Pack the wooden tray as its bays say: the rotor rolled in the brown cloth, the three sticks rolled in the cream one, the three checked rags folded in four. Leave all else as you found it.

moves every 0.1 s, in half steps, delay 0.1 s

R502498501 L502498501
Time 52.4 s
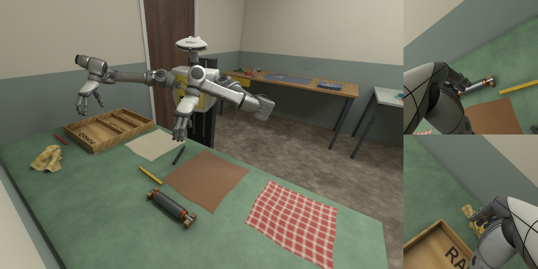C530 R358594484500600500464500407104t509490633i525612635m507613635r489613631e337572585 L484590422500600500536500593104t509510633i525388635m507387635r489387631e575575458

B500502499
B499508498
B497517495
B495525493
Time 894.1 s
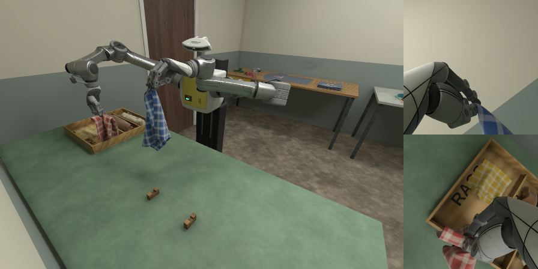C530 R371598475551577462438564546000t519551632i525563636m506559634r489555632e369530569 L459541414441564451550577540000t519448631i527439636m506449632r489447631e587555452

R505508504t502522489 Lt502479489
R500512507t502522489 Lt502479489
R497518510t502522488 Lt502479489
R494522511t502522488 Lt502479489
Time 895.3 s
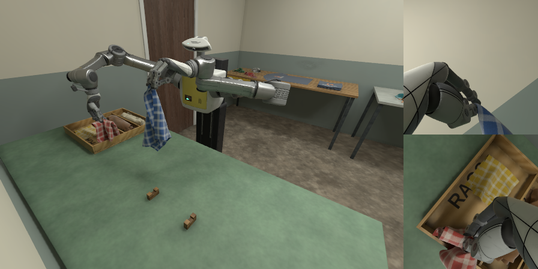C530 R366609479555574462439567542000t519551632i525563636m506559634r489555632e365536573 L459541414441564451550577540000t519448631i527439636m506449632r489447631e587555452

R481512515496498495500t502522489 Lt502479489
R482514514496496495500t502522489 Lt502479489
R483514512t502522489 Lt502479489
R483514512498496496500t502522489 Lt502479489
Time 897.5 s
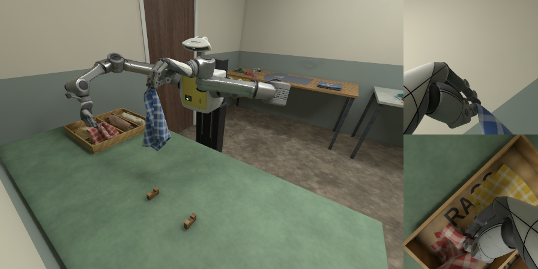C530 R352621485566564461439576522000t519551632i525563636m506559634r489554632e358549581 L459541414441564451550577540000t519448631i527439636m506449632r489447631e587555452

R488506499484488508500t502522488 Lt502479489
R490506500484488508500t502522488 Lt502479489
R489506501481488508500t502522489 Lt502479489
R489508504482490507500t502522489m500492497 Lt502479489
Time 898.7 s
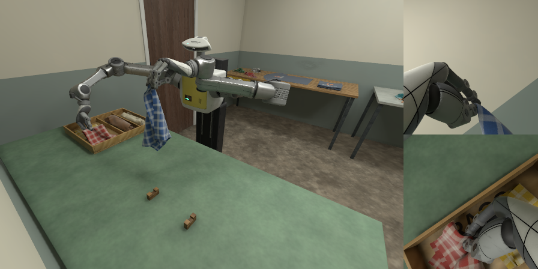C530 R343627486566561456430572493000t519550632i525563636m507559635r489554632e354557592 L459541414441564451550577540000t519448631i527439636m506449632r489447631e587555452

R483508512494498501500t502522489 Lt502479489
R486508512496498502500t502522489 Lt502479489
Rt502522489 Lt502479489
Rt502522488 Lt502479489
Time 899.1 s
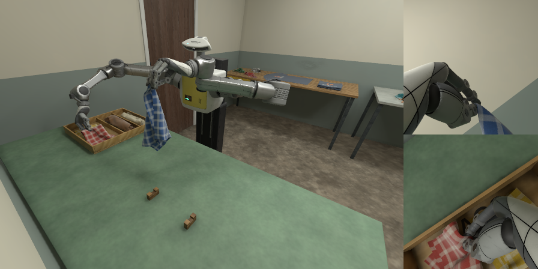C530 R340629488567560455430571490000t519550632i525563636m507559635r489554632e354559594 L459541415441564451550577540000t519448631i527439636m506449632r489447631e587555452

Rt502522488 Lt502479489
Rt502522489 Lt502479489
Rt502522489 Lt502479489
Rt502522489 Lt502479489
R503498500t502522489 Lt502479489
Rt502522489 Lt502479489
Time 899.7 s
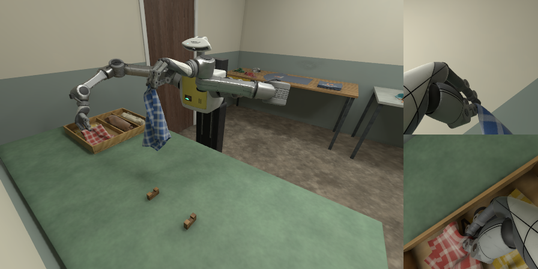C530 R340629488567560455430571490000t519550632i525563636m507559635r489554632e354559594 L459541415441564451550577540000t519448631i527439636m506449632r489447631e587555452

Rt502522489 Lt502479489
Rt502522489 Lt502479489
Rt502522489 Lt502479489
R503498502t502522489 Lt502479489
R502502504503502500500t502522489 Lt502479489
R500508507506504499500t502522489 Lt502479489
R498512509507506500500t502522489 Lt502479489
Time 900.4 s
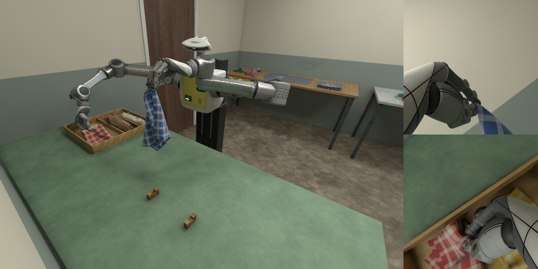C530 R340629488566560455430571491000t519550632i525563636m507559635r489554632e354559594 L459541415441564451550577540000t519448631i527439636m506449632r489447631e587555452

R498512509507508500500t502522489 Lt502479489
R500510507506506502500t502522489 Lt502479489
R498510506506506502500t502522489 Lt502479489
R497512508507506500500t502522488 Lt502479489
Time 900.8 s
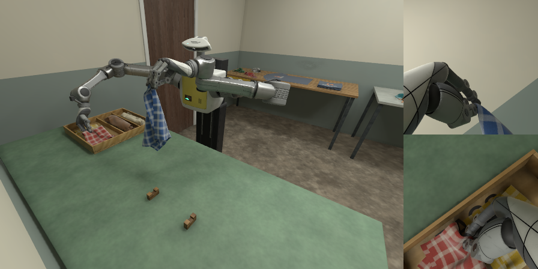C530 R339632490564562455429571498000t519550632i525563636m507558635r489554632e354559593 L459541414441564451550577540000t519448631i527439636m506449632r489447631e587555452

R498512509507506500500t502522488 Lt502479489
R500508507504504501500t502522489 Lt502479489
Rt502523489 Lt502479489
Rt502523489 Lt502479489
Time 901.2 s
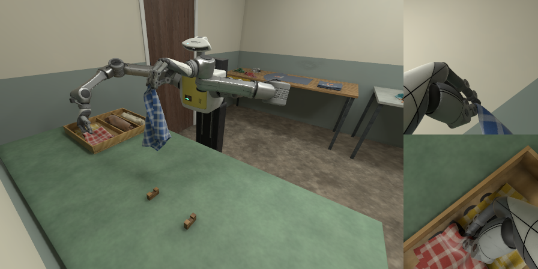C530 R339635491562565456429571504000t519550632i525562636m507558635r489554632e354558592 L459541414441564451550577540000t519448631i527439636m506449632r489447631e587555452

Rt502522488 Lt502479489
Rt502522488 Lt502479489
Rt501515492i498483493m499495497r500502500 Lt502479489
R498498503t499503499i499490497m500498499r500505500 Lt502479489
R496496505t498489502i499500499m500505500r500508500 Lt502479489
R496496505t498490503i499498499m501503501r500505500 Lt502479489
R495496506t498487502i499503499m500506501r500506500 Lt502479489
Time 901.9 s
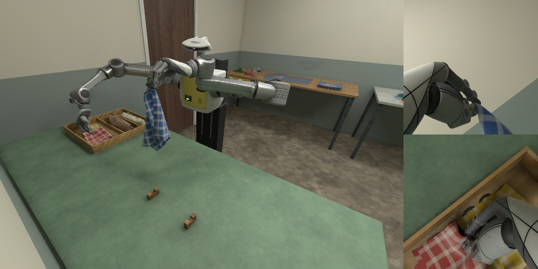C530 R338635491562565456429570504000t518547632i525561636m506559635r489559631e354559592 L459541414441564451550577540000t519448631i527439636m506449632r489447631e587555452

R494496508t498490501i500507500m500507501r500507500 Lt502479489
R495496506t499491500i500510500m500509500r500509500 Lt502479489
Rt499493500i500509501m500508500r500509500 Lt502479489
Ri500505500 Lt502479489
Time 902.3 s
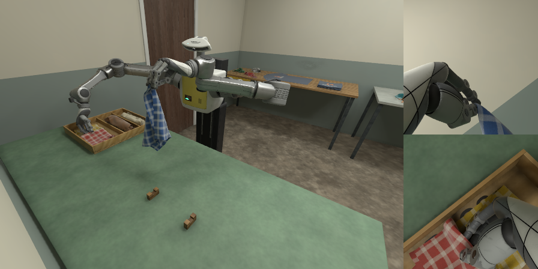C530 R337634492562565456429570504019t516533634i525568635m507568635r489568631e354559593 L459541415441564451550577540000t519448631i527439636m506449632r489447631e587555452

Rm500504500r500504500 Lt502479489
Rm500503500r500503500 Lt502479489
R500500503m500503500r500503500 Lt502479489
R494500508506502502500m500503501 Lt502479489
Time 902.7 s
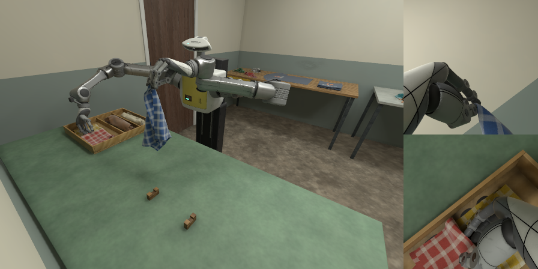C530 R337634492562565456429570504027t515529634i525572635m507572635r489572631e354559593 L459541414441564451550577540000t519448631i527439636m506449632r489447631e587555452

R487498513509506505500m500503501r499503501 Lt502479489
R485494513511506506500m500503501r499503501e505484484 Lt502479489
R485490513512506507500e506482479 Lt502479489
R489488511514506505500e506484479 Lt502479489
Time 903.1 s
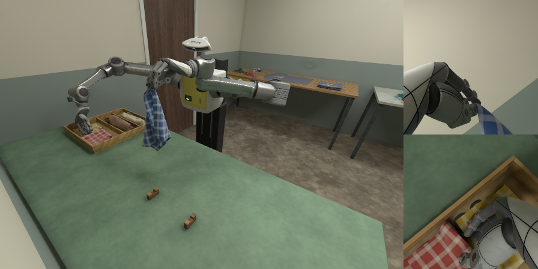C530 R334634494558570458427568511029t515528634i525573635m507574635r488575632e354556592 L459541415441564451550577540000t519448631i527439636m506449632r489447631e587556452

R489486511514506505500m500499500r501499500e506486479 Lt502479489
R490482510514506508500m500498500r501498500e508478476 Lt502479489
R493478510516506512500e510476475 Lt502479489
R498468506517506513500e512470471 Lt502479489
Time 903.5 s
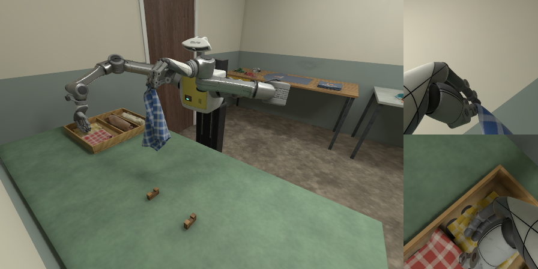C530 R331631497552576462425562521028t515528634i525573635m507573636r489574632e356552589 L459541415441564451550577540000t519448631i527439636m506449632r489447631e587556452

R498462506521508516500 Lt502479489
R498454509522508514500 Lt502479489
R501452508520508513500 Lt502479489
R501466506514504511500 Lt502479489
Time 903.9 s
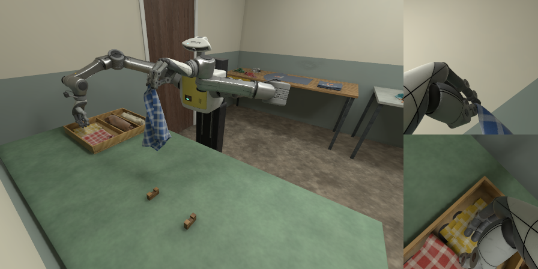C530 R329624499542586471420550534028t515528634i525573635m507573635r489573632e359544584 L459541414441564451550577540000t519448631i527439636m506449632r489447631e587555452

Lt502479489
Lt502479489
Lt502479489
R503496502 L500498503500502500500t502479489
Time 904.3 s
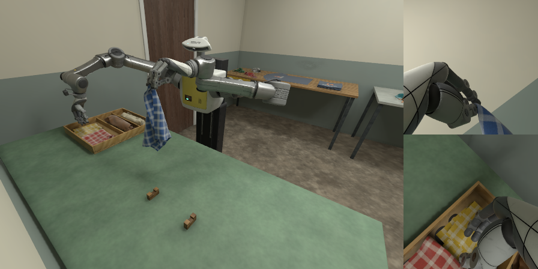C530 R329621499539589475419546537028t515528634i525573635m507573635r489573632e360540582 L459541414441564451550577540000t519448631i527439636m506449632r489447631e587555452

R513480500500496507500 L501490508500510500500t502479489
R524462498498492516500t500499500i500501500m500501500r500501500 L499482514500522500500t502479489
R530454498495492519500 L498476519500528500500t502479489
R531454496494490521500i500501500 L498476519500528500500t502479489
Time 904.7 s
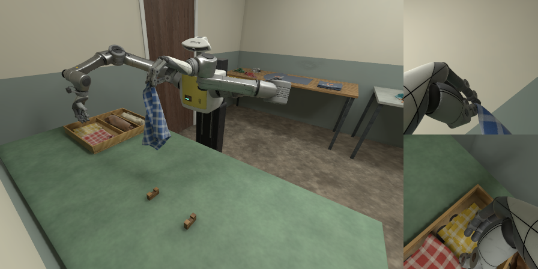C530 R332616499533591475415540533029t515528634i525573635m507573636r489574632e361537584 L458539416436565458554576535000t519448631i527439636m506449632r489447631e588554453

R529456495497490520500 L495476519500528500500t502479489
R529458495497490520500i500501500m500501500r500501500 L494478518502530501500t502479489
R532460494497490520500e520462497 L495480519500530503500t502479489
R532460494497490520500t500499500 L497480518499528502500t502479489
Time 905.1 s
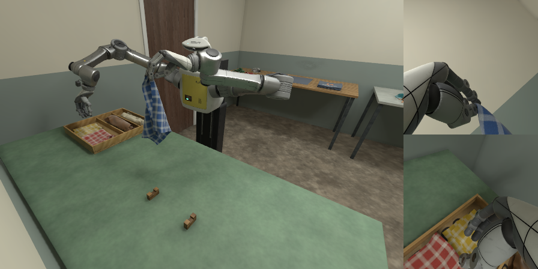C530 R337608497520594474407527526030t515527634i525574635m507574636r489575632e364529587 L456535421429565472561576523000t519448631i527439636m506449632r489447631e590550456

R529462495498492519500 L498482516500526500500t502479489
R525470497498494516500 L497484513500522500500t502479489
R525474497496492512500i500501500m500501500 L497486513500518500500t502479489
R526472495490488507500 L495488516500518500500t502479489
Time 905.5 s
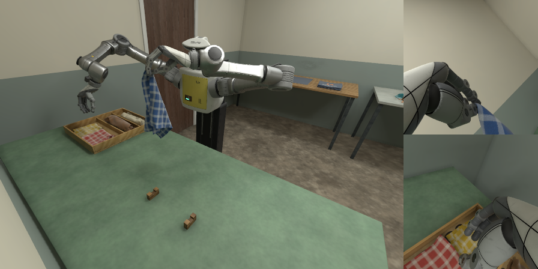C530 R343601496509596473403515519032t515527634i525574635m507575636r489575632e368521588 L456531424425564485563577511000t519448631i527439636m506449632r489447631e591541459

R529468495482484504500t500499500r500501500 L493486522500518500500t502479489
R532468494479482501500 L493488525501520498500t502479489
R532468494477482500500 L494486524501520498500t502479489
R533468493477482500500 L493488522501520498500t502479489
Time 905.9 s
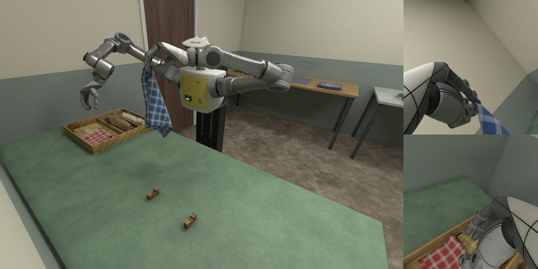C530 R349594494510592462401514506033t514526634i525575635m507576636r489576632e368519594 L454529428423564496564577503000t519448631i527439636m506449632r489447631e589540458

R533468493477482500500i500501500 L494488521500518500500t502479489
R533470493477484500500 L494488521500520500500t502479489
R535470491477482500500t500499500m500501500r500501500 L494488521500520500500t502479489
R534470488476482502500e499502524 L494488521500520500500t502479489
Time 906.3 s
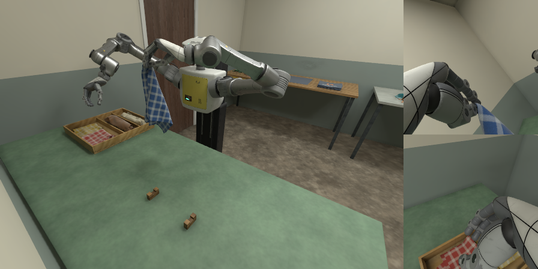C530 R357587491515584449401513491034t514526634i525576635m507576636r489576632e367519602 L453526433423564507564577493000t519448631i527439636m506449632r489447631e584546453

R536472490476482502500e499502522 L494488521500520500500t502479489
R536474490477482500500e498506519 L494490518500518500500t502479489
R536476490477482500500t500499500i500501500 L494490518500518500500t502479489
R537476488477482500500 L494490521500520500500t502479489
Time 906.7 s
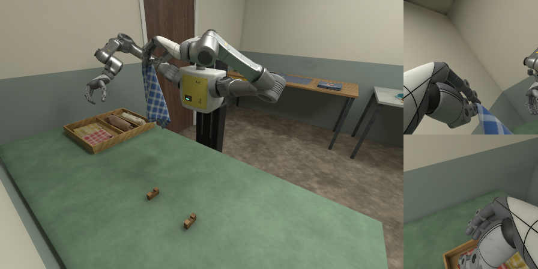C530 R364582488522575438403509476035t514525634i525576635m507576636r489577632e367520608 L451525437425564517562577485000t519448631i527439636m506449632r489447631e578549450

R537478488479482501500m500501500r500501500 L495490519500520500500t502479489e457524480
R537480488477482500500 L495492516500518500500t502479489e457526480
R540482488477482500500 L495492516500520500500t502479489e453526482
R540486488478484499500 L497492518500520500500t502479489e451524482
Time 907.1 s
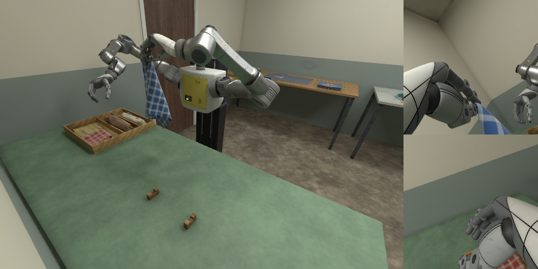C530 R372577484531564430407503462037t514524634i525577635m507577636r489578632e366522612 L450523440428564527559577476000t519448631i527439636m506449632r489447631e571554446

R541486486478484496500t500499500i500501500m500501500 L498492516501518498500t502479489e449522484
R539486485479484491500 L499492514500518500500t502479489e453518486
R539490485480484487500t500499500r500501500 L498492516500518500500t502479489e451518488
R541488483479484484500 L498492516500518500500t502479489e455514490
